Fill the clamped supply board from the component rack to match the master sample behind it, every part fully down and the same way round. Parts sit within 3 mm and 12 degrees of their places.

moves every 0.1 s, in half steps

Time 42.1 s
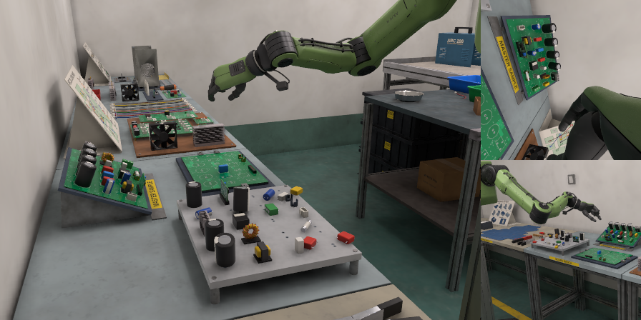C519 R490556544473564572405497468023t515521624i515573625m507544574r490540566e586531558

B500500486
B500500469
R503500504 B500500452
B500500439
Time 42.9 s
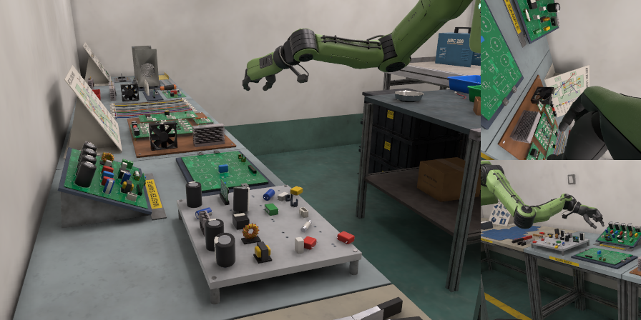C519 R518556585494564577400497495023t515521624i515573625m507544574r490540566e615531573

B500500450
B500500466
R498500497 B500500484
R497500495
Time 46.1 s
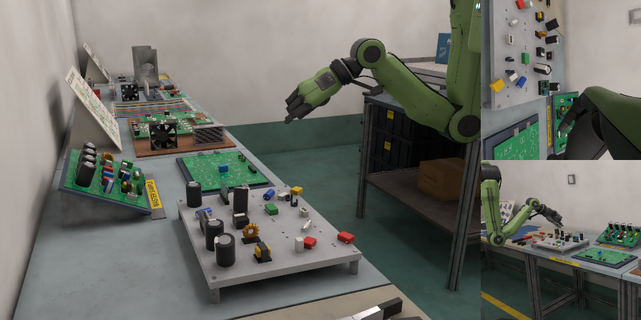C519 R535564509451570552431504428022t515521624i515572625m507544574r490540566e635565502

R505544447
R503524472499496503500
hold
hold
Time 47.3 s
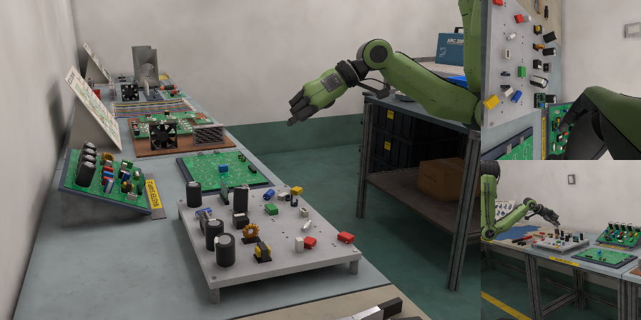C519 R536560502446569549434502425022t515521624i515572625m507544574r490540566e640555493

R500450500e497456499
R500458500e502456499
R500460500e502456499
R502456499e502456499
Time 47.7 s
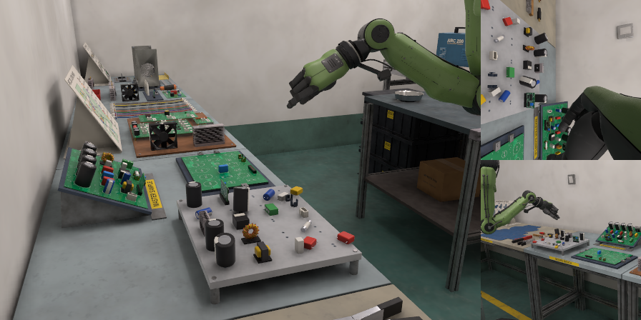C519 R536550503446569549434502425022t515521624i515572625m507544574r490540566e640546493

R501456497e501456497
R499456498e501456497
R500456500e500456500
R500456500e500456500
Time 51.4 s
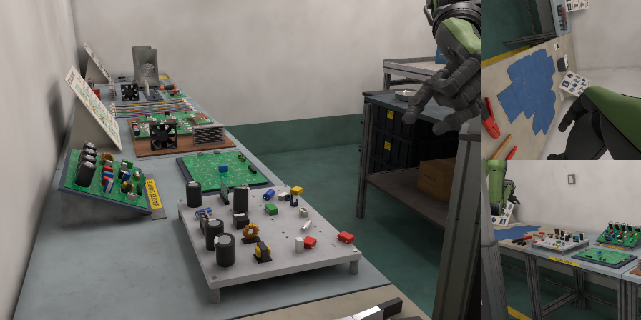C519 R562534383431569477533502406022t515521624i515572625m507544574r490540566e621528471

B500500547
B500500540
R499500502 B500500532
B500500524
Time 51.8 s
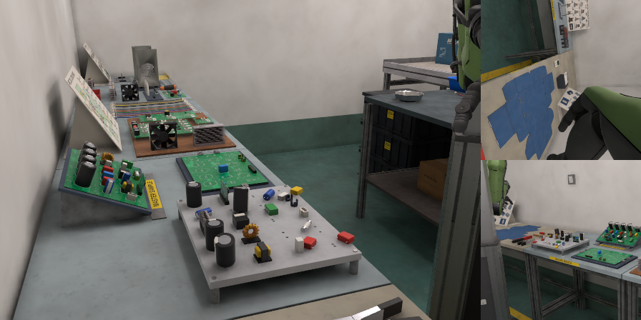C519 R572534373435569469544502410022t515521624i515572625m507544574r490540566e621528467

B500500515
hold
hold
hold
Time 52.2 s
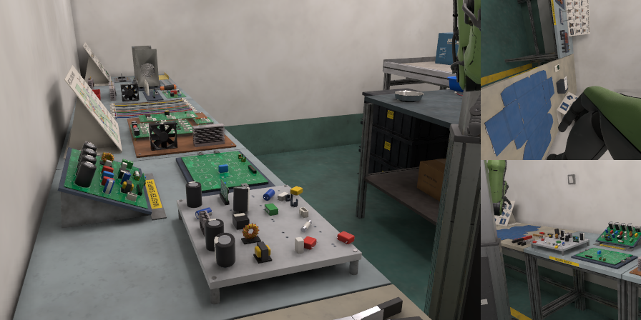C519 R574534371436569467547502412022t515521624i515572625m507544574r490540566e621528467

R497500510506498502500t500502500i500499500 B500500500
R493500522512494504500t501508499i501494499m500500498r500500499
R486500535518492509500t500503500i500498500m499500500r500500501
R481502541524490511500t500507499i500493499m500500499r500500499
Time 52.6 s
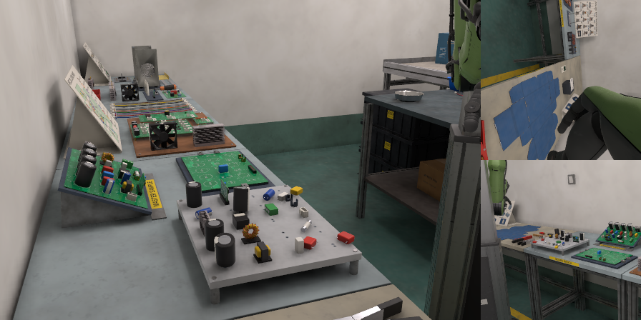C519 R573534375434569470550510414015t515526624i516569625m506544573r490540565e618528468

R482500547529488512500t500496501i499503501m500500501r500500501
R484498548529486512500m500500501
R484496548529488512500
R484498548529488512500t500498500
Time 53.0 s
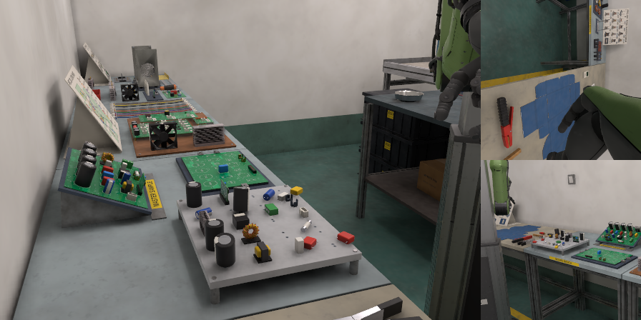C519 R570533386431568478555531423020t515523625i515571626m506544574r490540566e610529469

R484498548530488510500
R485498546530488510500
R484500541530488507500
R487502538531490506500
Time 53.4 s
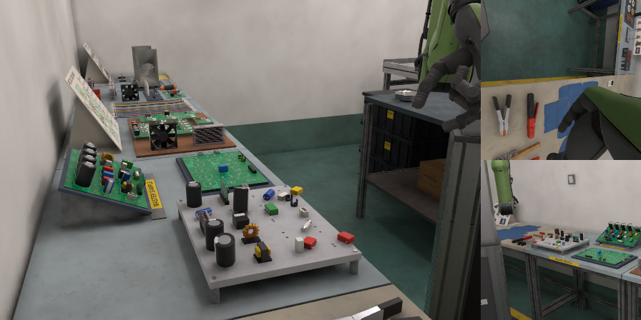C519 R566533395427567485559550437020t515522624i515571626m506544574r490540566e603529470

R485502539532492504500
R483504539530496503500
R477508543522510501500
R472514547513522502500
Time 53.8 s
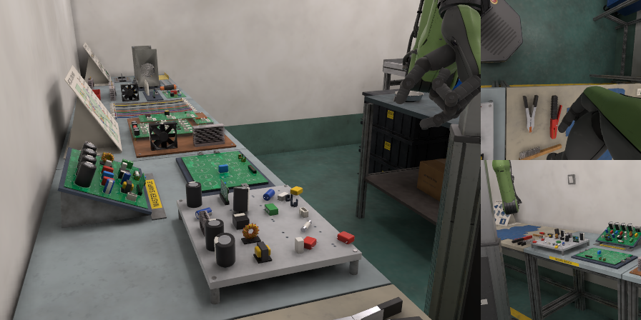C519 R563534404426567498559563449020t515522624i515571626m506544574r490540566e596529469

R466518555509528504500
R463522562512526507500
R462520569516520509500
R464518573520512510500
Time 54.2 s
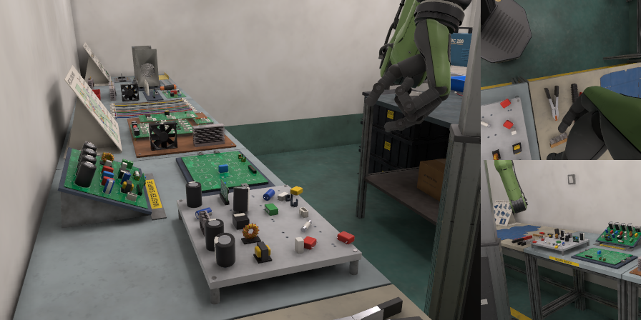C519 R555538418424563517546570445020t515522624i515571626m506544574r490540566e586526481

R468516576523504513500
R470514575526496512500
R477512570526490509500
R484510561527486508500
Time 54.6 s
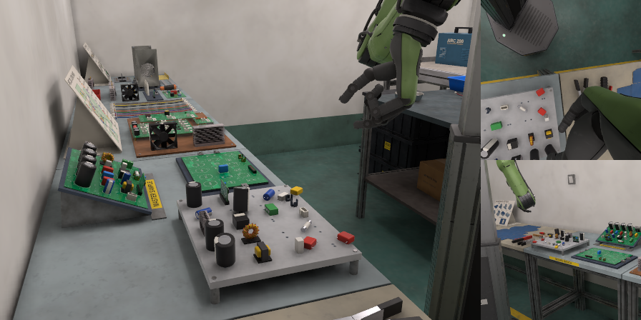C519 R549541433419553526541582459020t515522624i515571626m506544574r490540566e578520494

R487508553526482505500
R489506547526478502500
R493506542524478501500
R495506536523478500500
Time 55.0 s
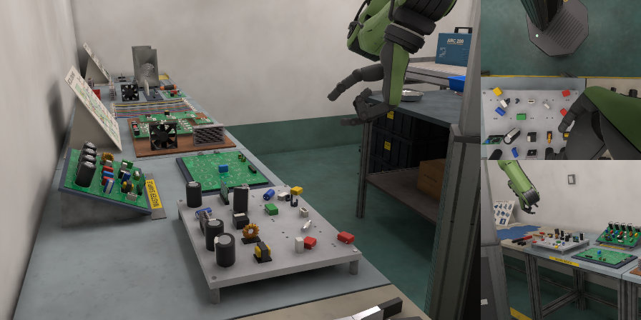C519 R547542444414547522543588481020t515522624i515571626m506544574r490540566e576514503

R496504532523476500500
R497504528522476497500
R496504525522476497500
R497502523522476497500
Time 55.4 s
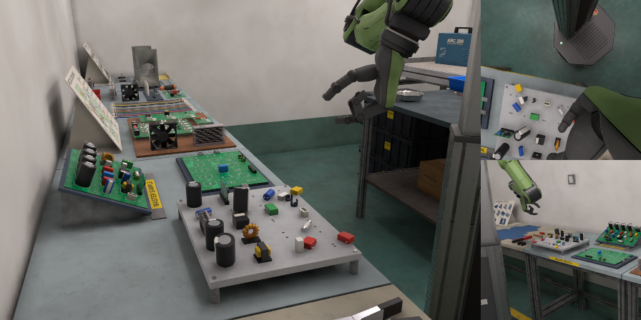C519 R546543449412545515546589503020t515522624i515571626m506544574r490540566e574511508

R497502523521474496500
R499502522519474495500
R499502522519476495500
R499502522521476496500
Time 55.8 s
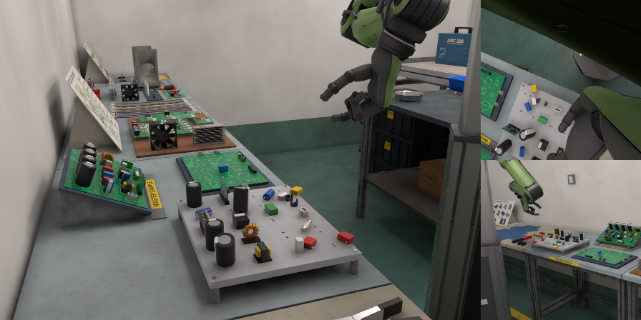C519 R545544454411546505546586525020t515522624i515571626m506544574r490540566e574508512

R499504522519474495500
R498502519519474495500
R499500517519476495500
R498502519520476493500
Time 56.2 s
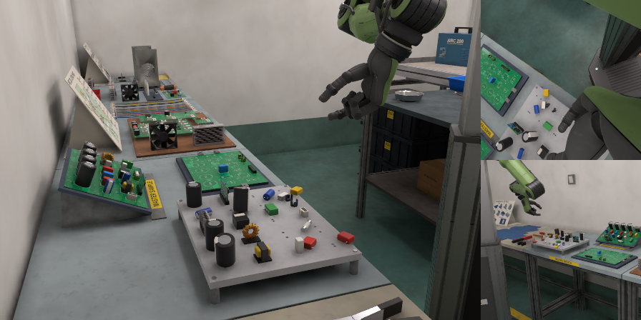C519 R545544457413549495542579545020t515522624i515571626m506544574r490540566e573504515

R495514526525480494500
R491526536528486493500
R487536543529492495500
R485542543530494493500
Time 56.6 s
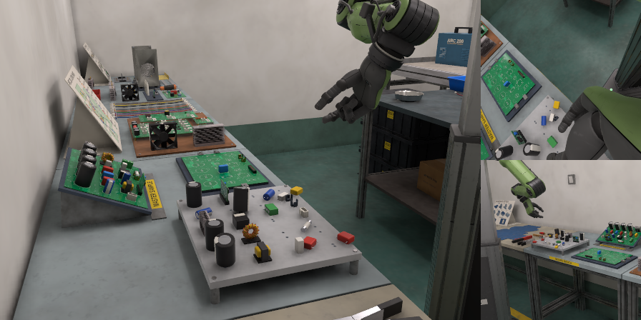C519 R543549464416554496540567563020t515522624i515571626m506544574r490540566e573502518

R485548543532496491500
R486552542531500489500
R487556538530502487500
R487560533528504486500
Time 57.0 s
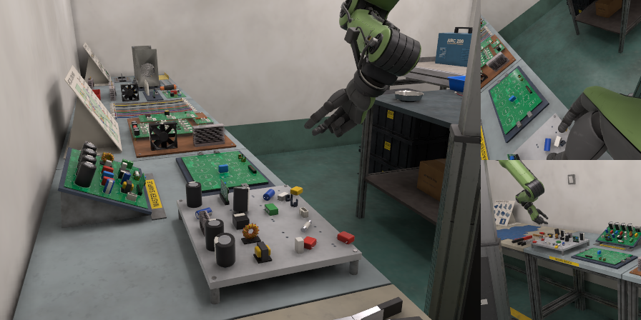C519 R540560474420560508543548577020t515522624i515571626m506544574r490540566e575504516

R490564530528506483500
R488564529528508483500
R488564526526508485500
R487564523525510484500
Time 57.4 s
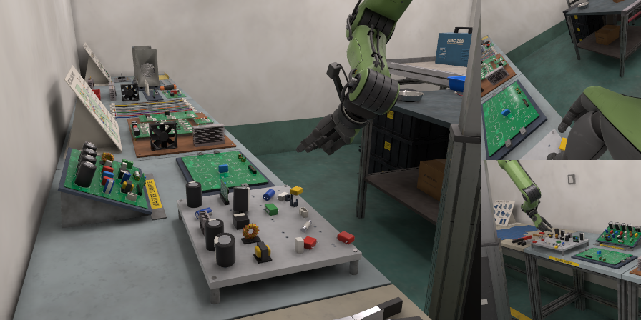C519 R537574481428565524551526582020t515522624i515571626m506544574r490540566e577511509

R488562516525512484500
R489556512523514483500
R489554512518512486500
R490550513511510488500
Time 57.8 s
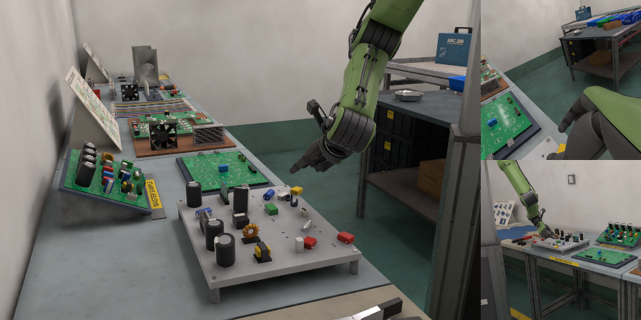C519 R535586485439568541561506579020t515522624i515571626m506544574r490540566e577518497

R493540510507506490500
R496530505503504492500
hold
hold
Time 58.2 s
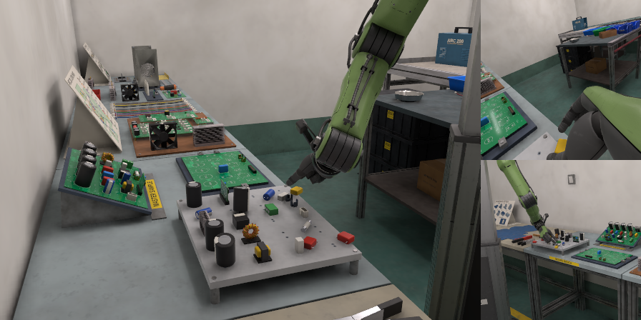C519 R534593486444569546563500577020t515522624i515571626m506544574r490540566e576520492

R503500500
hold
hold
hold
R500502500
